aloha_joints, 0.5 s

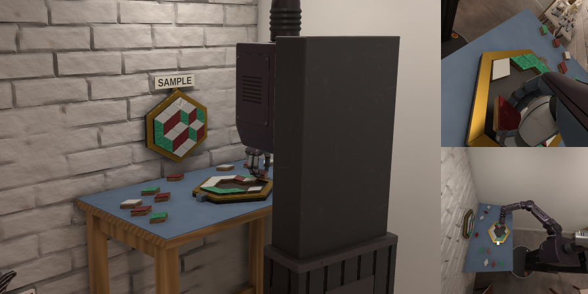R joints 79 52 -104 69 124 -66 -97, 488 -277 57, 2 -13 -99, -18 98 -13, 32, tips 12 16 105, 20 60 105, 5 60 105, -9 34 50, -18 34 45. Torso joints 729. Base. Camera -828 720 494, 82 -53 -21, -54 -84 0
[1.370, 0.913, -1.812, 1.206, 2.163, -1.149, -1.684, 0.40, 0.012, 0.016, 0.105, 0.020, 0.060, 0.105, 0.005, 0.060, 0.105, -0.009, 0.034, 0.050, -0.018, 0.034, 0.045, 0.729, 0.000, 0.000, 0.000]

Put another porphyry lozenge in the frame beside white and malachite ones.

[1.349, 0.903, -1.816, 1.205, 2.134, -1.117, -1.696, 0.21, 0.013, 0.022, 0.104, 0.020, 0.056, 0.104, 0.005, 0.058, 0.105, -0.009, 0.034, 0.050, -0.018, 0.034, 0.045, 0.729, 0.000, 0.000, 0.000]
